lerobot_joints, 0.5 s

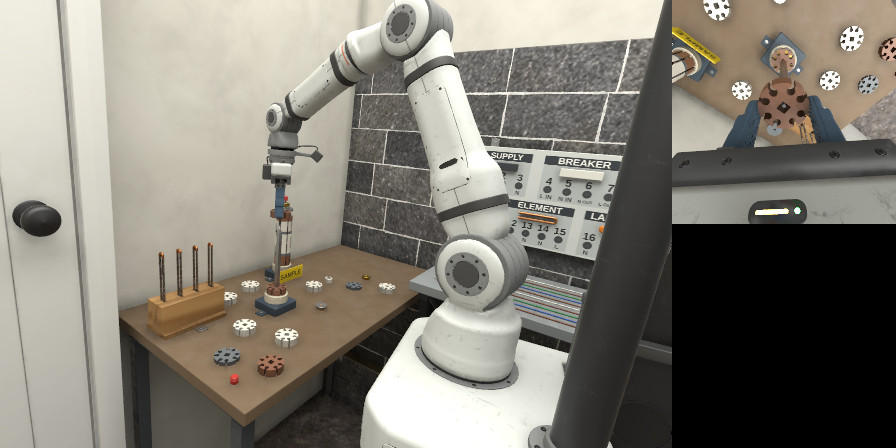R joints 17 20 99 1 61 -52, 554 -147 269, 0 1 -100, -58 82 1, 51. Torso joints 449. Base. Camera 42 585 450, 42 -88 -23, -89 -45 9
{"j1.pos": 16.9, "j2.pos": 20.4, "j3.pos": 98.9, "j4.pos": 0.6, "j5.pos": 61.0, "j6.pos": -52.5, "grip.pos": 46, "t1.pos": 448.6, "forward.pos": 0.0, "left.pos": 0.0, "turn_left.pos": 0.0}

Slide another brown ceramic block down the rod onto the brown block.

{"j1.pos": 17.9, "j2.pos": 23.1, "j3.pos": 104.7, "j4.pos": 3.6, "j5.pos": 50.5, "j6.pos": -55.5, "grip.pos": 43, "t1.pos": 448.6, "forward.pos": 0.1, "left.pos": 0.0, "turn_left.pos": 0.0}
